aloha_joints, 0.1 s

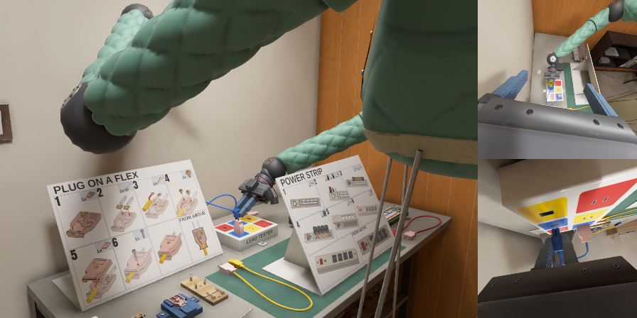R joints 13 62 -44 86 129 -46 -98, 643 -446 78, 25 79 -56, -95 30 -1, 20. L joints 59 -2 -50 80 90 -86 131, 730 -334 528, -39 -68 -62, -88 48 2, 110. Torso joints 944. Base. Camera 74 627 517, 46 -86 -21, -88 -47 0
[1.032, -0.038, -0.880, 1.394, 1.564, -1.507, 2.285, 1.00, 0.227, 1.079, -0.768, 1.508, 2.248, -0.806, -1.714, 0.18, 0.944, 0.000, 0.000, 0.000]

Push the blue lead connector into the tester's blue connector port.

[1.032, -0.038, -0.880, 1.394, 1.564, -1.506, 2.284, 1.00, 0.217, 1.062, -0.751, 1.484, 2.274, -0.834, -1.751, 0.00, 0.944, 0.000, 0.000, 0.000]
